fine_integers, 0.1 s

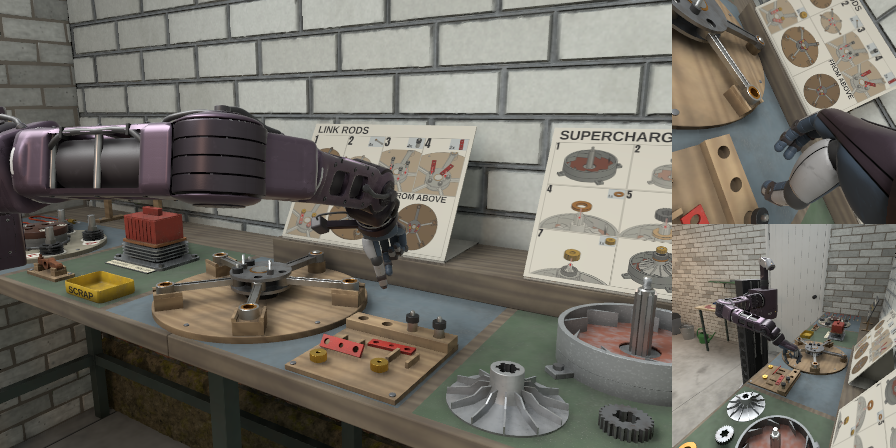R 550 -357 107, 20 -8 -98, 78 61 11, 33, tips 13 17 104, 20 62 105, 5 62 105, -8 34 56, -18 33 50. Base. Camera -120 -917 384, 69 69 -22, 70 -71 -1
54986,-35707,10660,12997,26187,305,3262,1276,1660,10390,2033,6178,10531,525,6184,10495,-792,3361,5567,-1763,3303,4978,0,0,0

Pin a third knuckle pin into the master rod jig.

56017,-40268,9708,15419,27008,5,3285,1289,1667,10392,1974,6236,10495,522,6168,10490,-796,3328,5527,-1748,3303,4981,-3,2,0
